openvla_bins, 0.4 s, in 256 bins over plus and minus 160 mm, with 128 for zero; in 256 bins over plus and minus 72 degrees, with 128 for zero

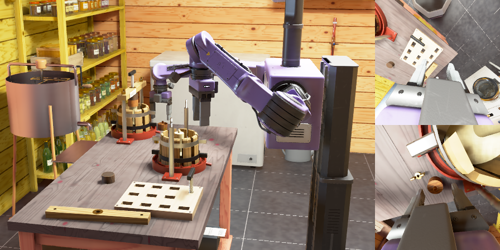R -125 -40 2409, 0 96 28, -93 -10 35, 70. L 40 -17 1499, 0 96 28, 29 27 -92, 52. Base. Camera 712, 0 -96 -28

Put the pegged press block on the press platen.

132 134 129 128 128 128 191 128 128 128 128 128 128 141 128 128 128
